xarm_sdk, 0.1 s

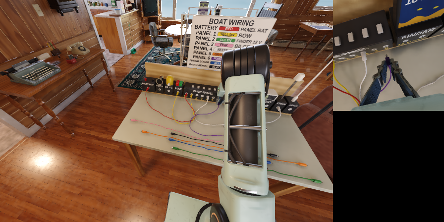R 709 -45 68, 38 -1 -92, 0 -100 1, 13. Base. Camera -2 155 637, 68 17 -72, 24 -97 0
arm.set_servo_cartesian([709.1, -45.3, 68.3, 179.7, -22.4, -0.1])
arm.set_gripper_position(78)
base.move(0.0, 0.0, 0.0)

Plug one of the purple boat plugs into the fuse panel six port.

arm.set_servo_cartesian([708.6, -43.3, 68.3, 179.7, -22.4, -0.1])
arm.set_gripper_position(50)
base.move(0.0, -0.1, 0.0)
